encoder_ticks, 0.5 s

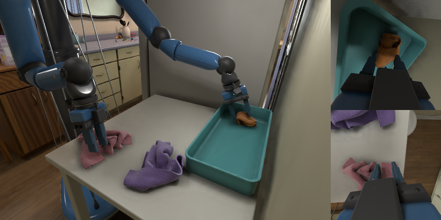R joints 5 -11 117 -3 -94 -15, 411 -252 869, 22 -6 -97, 17 -98 10, 33. L joints 0 39 42 -6 -55 108, 740 231 847, 43 8 -90, 87 25 43, 50. Torso joints 732. Base. Camera 824 -530 1218, -47 76 -45, 85 53 0
2099,1923,3385,2018,983,1874,33,2045,2491,2521,1981,1419,3277,50,732,0,0,2048

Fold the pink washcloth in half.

2097,1917,3357,2018,1018,1877,33,2010,2345,2888,1992,1192,3286,50,732,0,0,2048
